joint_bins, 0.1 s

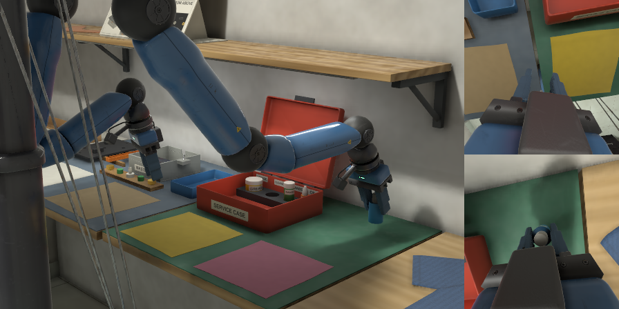R joints 1 31 64 4 -71 -10, 713 -211 851, 42 6 -91, 14 -99 0, 36. L joints 5 -22 140 4 -104 -15, 329 221 899, 24 -5 -97, -20 -98 0, 40. Torso joints 688. Base. Camera -530 -1349 1425, 56 79 -26, 82 -58 0

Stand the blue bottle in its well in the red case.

121 123 141 125 120 136 86 128 128 128 128 128 128 107 128 128 128 128
